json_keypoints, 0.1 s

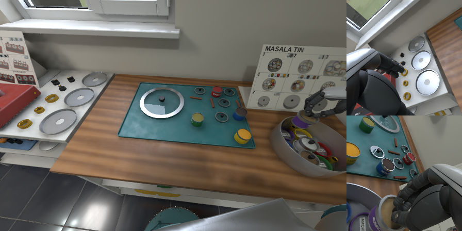R 356 -566 154, 5 1 -100, 85 53 4, 6, tips 15 35 124, 24 57 125, 6 56 125. L 387 415 398, 0 0 -100, -100 0 0, 96, tips 15 12 123, 21 -106 124, 4 -106 125. Base. Head -11 50. Camera 168 -15 495, 62 -13 -77, -20 -98 0
{"right": {"points": [350.1, -567.2, 274.0, 344.5, -572.9, 153.5, 366.7, -559.1, 154.7], "thumb": [15.3, 35.3, 123.9], "index": [23.6, 56.9, 125.2], "middle": [6.4, 55.9, 124.8]}, "left": {"points": [386.6, 415.5, 518.2, 328.7, 415.5, 398.1, 444.7, 415.4, 398.3], "thumb": [15.1, 12.0, 123.1], "index": [21.2, -105.6, 124.2], "middle": [4.1, -106.2, 125.3]}, "base": [0.0, 0.0, 0.000], "head": [-0.199, 0.881]}

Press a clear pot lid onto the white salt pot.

{"right": {"points": [352.0, -567.5, 247.0, 348.2, -570.3, 126.6, 365.1, -559.7, 127.5], "thumb": [15.5, 46.5, 120.1], "index": [22.3, 50.9, 123.2], "middle": [6.1, 50.2, 122.0]}, "left": {"points": [386.5, 415.5, 518.2, 328.7, 415.6, 398.1, 444.7, 415.4, 398.3]}, "base": [-0.1, -0.2, 0.000]}
